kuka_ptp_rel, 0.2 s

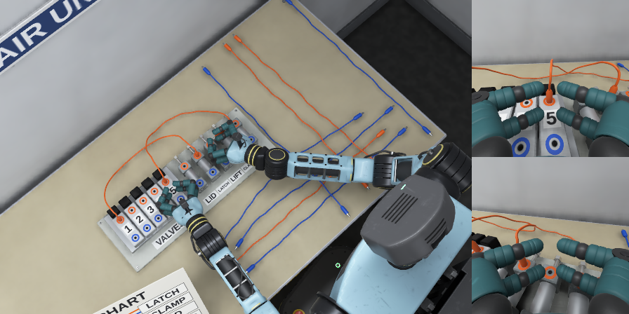R joints 17 6 -36 78 134 24 -23, 641 -43 99, 95 21 -22, 20 -98 -6, 13, tips 19 -15 109, 19 15 109, -19 15 109, -19 -14 109. L joints 7 8 -16 84 11 -8 89, 635 138 97, 95 -25 -17, -26 -97 0, 13, tips 19 15 109, 19 -14 109, -19 -15 109, -19 15 109. Torso joints 811. Base. Camera 133 336 1703, 24 -22 -94, -77 -64 -4

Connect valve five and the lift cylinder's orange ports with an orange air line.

R: PTP_REL {A1 -1.80, A2 -2.50, A3 1.92, A4 3.82, A5 2.38, A6 7.84, A7 -1.07}
R: GRIP(13.9)
L: PTP_REL {A1 -1.05, A2 -0.07, A3 0.28, A4 1.47, A5 -0.21, A6 -0.50, A7 -0.14}
L: GRIP(13.0)
